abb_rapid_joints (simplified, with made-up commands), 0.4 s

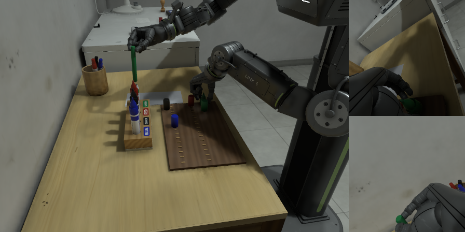R joints 36 39 -61 115 -11 -48 141, 558 -38 968, 48 81 -34, 86 -51 2, 2, tips 13 28 105, 14 49 105, 6 38 53, -9 36 47, -18 35 43. L joints 14 19 -55 114 23 -68 1, 345 -49 782, -1 0 -100, -50 87 0, 31, tips 13 -18 105, 20 -61 106, 6 -61 106, -8 -33 55, -18 -33 50. Torso joints 735. Base. Camera 555 682 1195, -13 -83 -54, -99 16 -1
T_ROB_R: MoveAbsJ [36.4,38.8,-60.9,115.2,-11.2,-47.7,141.3], v10, fine, tool0;
T_ROB_R: g_MoveTo 2.3;
T_ROB_R: Set_thumb [13.2,28.4,104.5];
T_ROB_R: Set_index [13.7,49.0,105.5];
T_ROB_R: Set_middle [5.5,37.6,53.1];
T_ROB_R: Set_ring [-8.8,35.8,46.7];
T_ROB_R: Set_little [-18.4,35.2,42.9];
T_ROB_L: MoveAbsJ [13.7,19.0,-55.3,114.1,22.5,-68.3,0.9], v10, fine, tool0;
T_ROB_L: g_MoveTo 30.8;
T_ROB_L: Set_thumb [12.6,-17.7,105.0];
T_ROB_L: Set_index [19.7,-61.0,105.5];
T_ROB_L: Set_middle [5.5,-61.3,105.9];
T_ROB_L: Set_ring [-8.1,-33.3,55.4];
T_ROB_L: Set_little [-17.9,-32.9,50.1];
Set_torso [734.7];
Set_base [0.0,0.0,0.0];

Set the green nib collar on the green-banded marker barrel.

T_ROB_R: MoveAbsJ [36.4,38.8,-60.9,115.1,-11.2,-47.7,141.3], v10, fine, tool0;
T_ROB_R: g_MoveTo 0.5;
T_ROB_R: Set_thumb [14.4,38.5,101.5];
T_ROB_R: Set_index [15.1,38.8,102.7];
T_ROB_R: Set_ring [-8.5,35.6,46.8];
T_ROB_R: Set_little [-17.9,34.4,43.8];
T_ROB_L: MoveAbsJ [13.5,19.1,-55.5,113.3,22.4,-67.2,0.6], v20, fine, tool0;
T_ROB_L: g_MoveTo 28.9;
T_ROB_L: Set_thumb [12.6,-20.2,105.0];
T_ROB_L: Set_index [19.7,-59.5,105.5];
T_ROB_L: Set_middle [5.5,-59.3,105.9];
T_ROB_L: Set_ring [-8.2,-34.0,54.7];
T_ROB_L: Set_little [-17.4,-32.8,49.6];
